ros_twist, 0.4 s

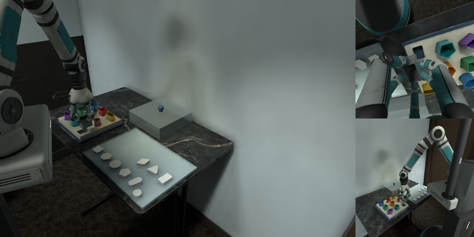R 282 393 861, 0 -1 -100, 75 66 0, 41, tips 0 -35 146, 19 -6 146, 12 16 146, -18 25 146, -24 -8 147. Base. Camera 255 -662 1455, 37 77 -51, 91 -41 4

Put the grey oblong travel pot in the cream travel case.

twist: {linear: {x: -0.035, y: 0.033, z: -0.050}, angular: {x: 0.00, y: 0.00, z: -0.02}}
gripper: {position: 0.026}
thumb: {thumb_x: 0.000, thumb_y: 0.000, thumb_z: 0.000}
index: {index_x: 0.000, index_y: -0.003, index_z: 0.001}
middle: {middle_x: 0.000, middle_y: 0.000, middle_z: 0.000}
ring: {ring_x: 0.000, ring_y: 0.000, ring_z: 0.000}
little: {little_x: 0.000, little_y: 0.000, little_z: 0.000}
cmd_vel: {linear: {x: 0.000, y: 0.000}, angular: {z: 0.000}}
